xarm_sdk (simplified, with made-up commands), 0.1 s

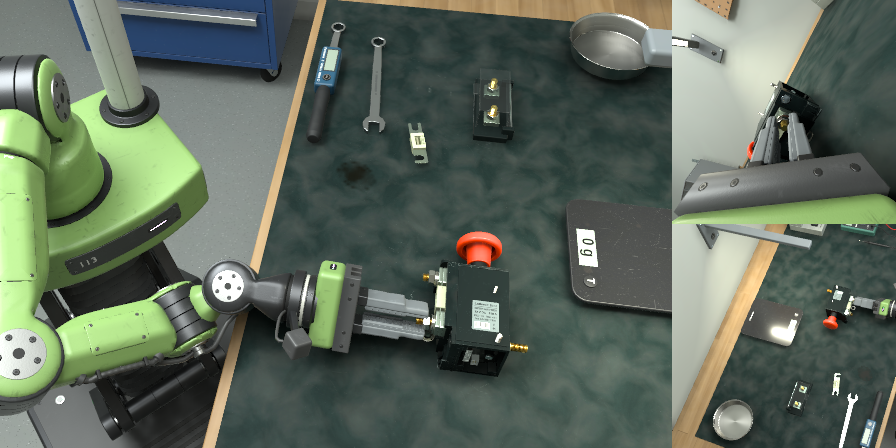R 486 258 954, 71 70 -8, 39 -48 -79, 17. Camera 739 -54 1672, -47 36 -80, 60 80 0
arm.set_servo_cartesian([486.3, 258.2, 953.6, -95.5, -37.6, -42.2])
arm.set_gripper_position(150)

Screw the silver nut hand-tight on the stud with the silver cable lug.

arm.set_servo_cartesian([486.6, 258.1, 953.7, -94.2, -8.2, -45.2])
arm.set_gripper_position(114)
